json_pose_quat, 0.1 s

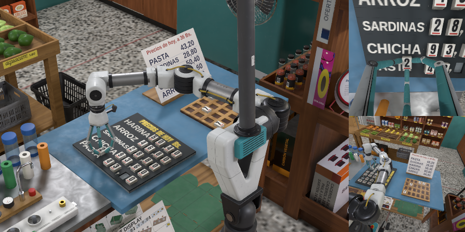R 620 185 35, 0 0 -100, -88 48 0, 29, tips 0 -21 200, 19 10 199, -18 10 200. Base. Camera -830 1106 1383, 60 -56 -57, -67 -74 1
{"arm": {"position": [0.620, 0.185, 0.035], "rotation": [0.001, -0.511, 0.860, 0.000], "gripper": 0.029, "thumb": [0.000, -0.021, 0.200], "index": [0.019, 0.010, 0.199], "middle": [-0.018, 0.010, 0.200]}, "base": [0.000, 0.000, 0.000]}

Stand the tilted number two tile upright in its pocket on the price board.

{"arm": {"gripper": 0.014, "thumb": [0.000, -0.014, 0.198], "index": [0.008, 0.003, 0.196], "middle": [-0.009, 0.005, 0.197]}}
